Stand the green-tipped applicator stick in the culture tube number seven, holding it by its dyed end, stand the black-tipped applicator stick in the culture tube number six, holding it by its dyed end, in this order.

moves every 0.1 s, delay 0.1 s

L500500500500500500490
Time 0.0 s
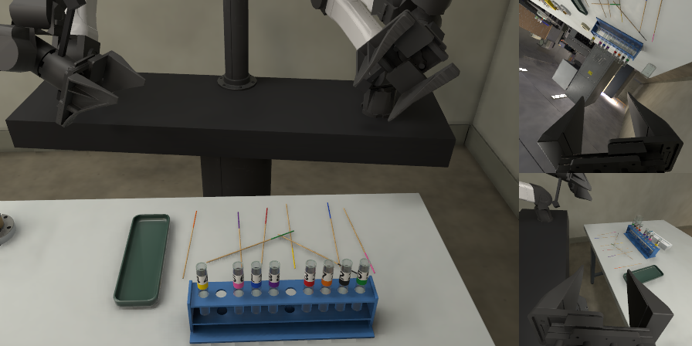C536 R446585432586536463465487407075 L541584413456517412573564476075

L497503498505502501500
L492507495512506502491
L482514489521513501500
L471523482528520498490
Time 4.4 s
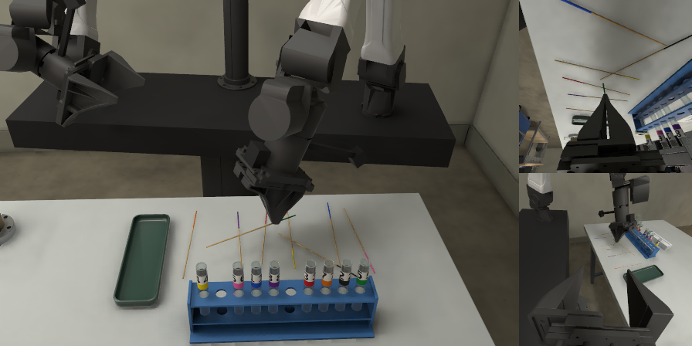C536 R446585432586536463465487407075 L503622388460590482540499409001

L507456482478516481500
L510447475476519475500
L513445472477519471500
L513444469479518468500
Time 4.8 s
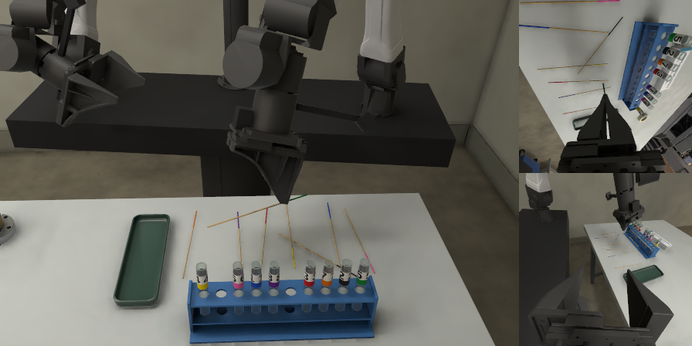C536 R446585432586536463465487407075 L506603379483590459510461409001

L514443467481517465500
L514444465484515462500
L514449466488513459500
L515455467492511457500
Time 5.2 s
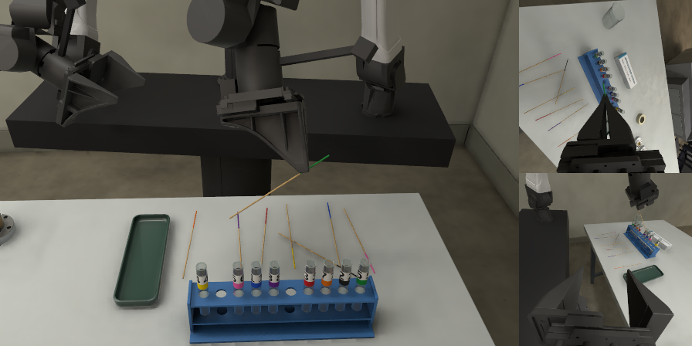C536 R446585432586536463465487407075 L511584367511580441472446421001

L515460469496509456500
L513468472500507457500
L509479476503505460500
L508490482505503468500
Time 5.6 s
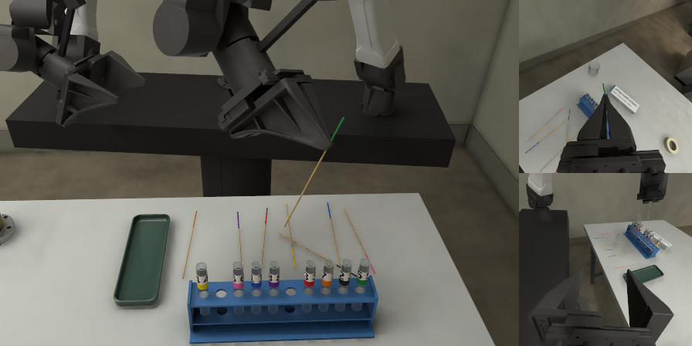C536 R446585432586536463465487407075 L517568354549557434435474429001

L506498488506502476500
L504503493505501484500
L501505496503501490500
L500506498502501494500
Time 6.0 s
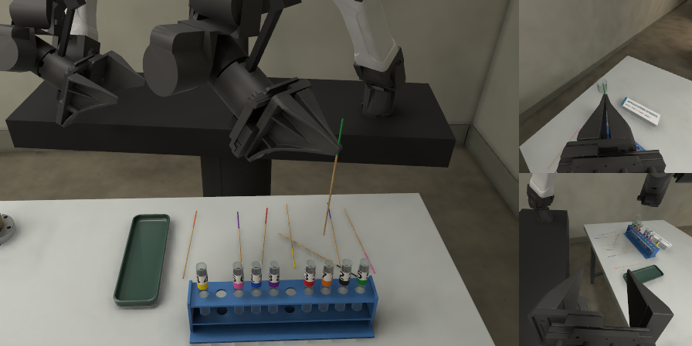C536 R446585432586536463465487407075 L518568351560547436429495430001

L501505499502500496500
L502505500
hold
hold
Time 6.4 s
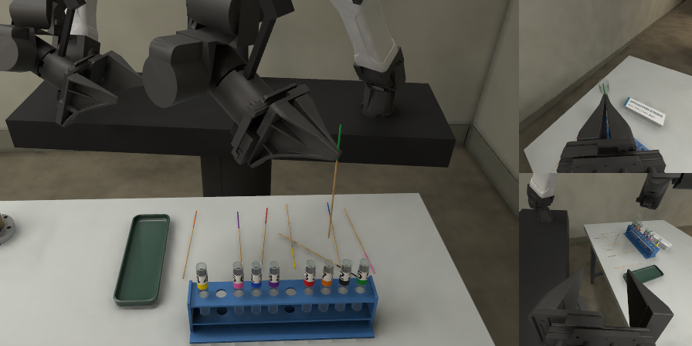C536 R446585432586536463465487407075 L519569351562547436429498430001

hold
L504510498501500500500
L506516498
L505517499502500501500
L503510500
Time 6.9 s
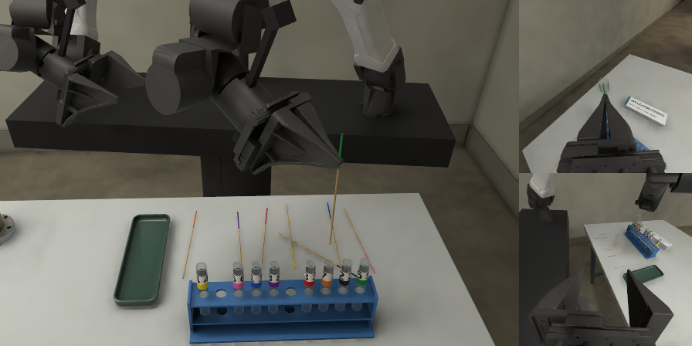C536 R446585432586536463465487407075 L520574351562547437429499430001

L502505499
L502504500500500501500
hold
hold
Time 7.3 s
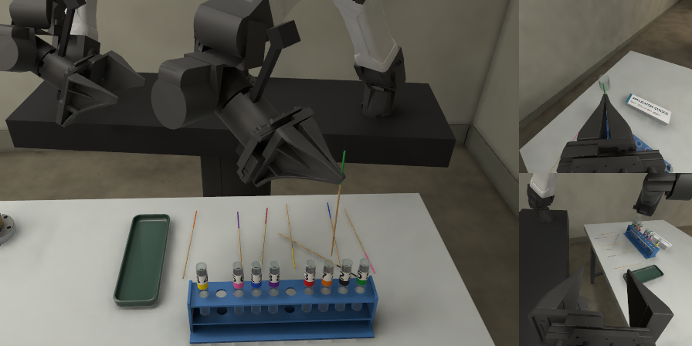C536 R446585432586536463465487407075 L520576350561548437429499430001

hold
L499500500
L498502500500500500500
L500506500
L500511500
L500521500
L500530500501500499500
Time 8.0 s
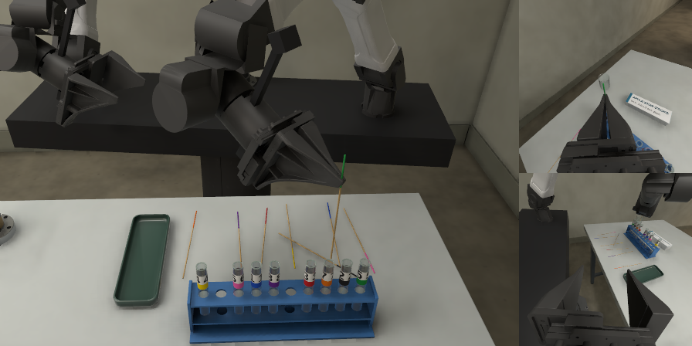C536 R446585432586536463465487407075 L520578351561548437429498430001

L499537500
L498539500
L500539500
L501537500
